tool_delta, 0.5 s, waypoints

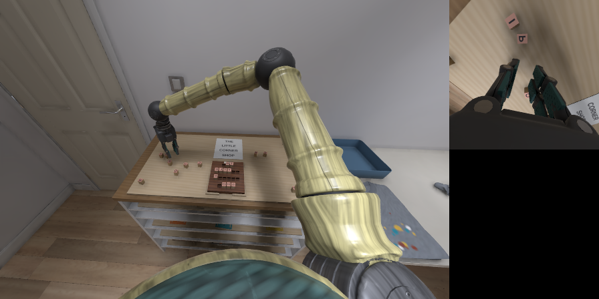R -280 532 593, 1 100 -2, 81 0 59, 30. Head -22 41. Camera 621, 0 66 75, 100 0 0

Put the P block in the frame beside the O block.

R542485524500502463500 E501500
